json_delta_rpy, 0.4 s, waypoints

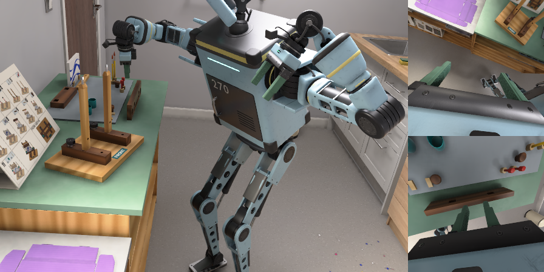R 251 -512 164, -18 -16 -97, -53 -82 24, 33. L 309 321 385, 43 -26 -86, -51 -86 0, 110. Base. Camera 1147 1027 765, -60 -66 -45, -77 64 8

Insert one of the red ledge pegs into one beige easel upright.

{"right": {"position": {"x": -53.3, "y": -58.8, "z": -15.6}, "rotation": {"roll": 12.5, "pitch": 9.0, "yaw": 4.0}}, "left": {"position": {"x": 0.1, "y": -0.1, "z": 0.3}}, "base": {"forward": 0.1, "left": 0.0, "turn_left": 0.0}}
